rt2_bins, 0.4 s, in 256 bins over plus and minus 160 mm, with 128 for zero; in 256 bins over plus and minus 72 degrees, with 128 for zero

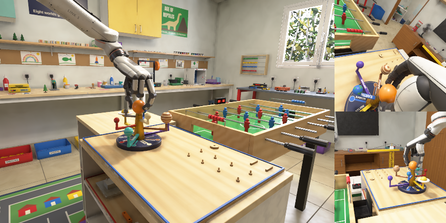R 659 56 953, 0 1 -100, 54 -84 0, 48, tips 21 33 176, 34 101 178, 9 102 178, -14 57 90, -30 56 81. Base. Camera 292 -677 1101, 56 80 -21, 82 -57 2

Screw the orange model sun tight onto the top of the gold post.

0 129 128 128 128 128 102 194 128 129 128 128 128 128 128 128 128 128 129 123 128 129 125 128 128 128
